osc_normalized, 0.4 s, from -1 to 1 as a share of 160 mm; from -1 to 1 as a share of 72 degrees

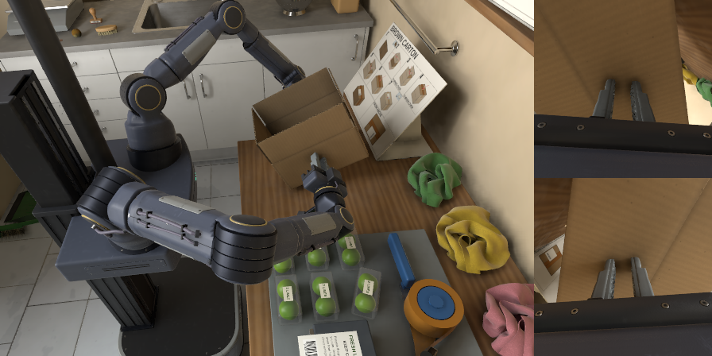R 532 -17 996, 5 100 -3, -77 6 63, 20. L 532 185 997, 3 -100 -3, 77 4 -63, 20. Base. Camera 351 -725 1657, 4 71 -71, 99 -10 -5

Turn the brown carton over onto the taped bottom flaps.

[-0.012, -0.022, -0.242, -0.107, 0.272, -0.085, 0.64, -0.008, 0.021, -0.237, 0.113, 0.265, 0.078, 0.64, 0.000, 0.000, 0.000]
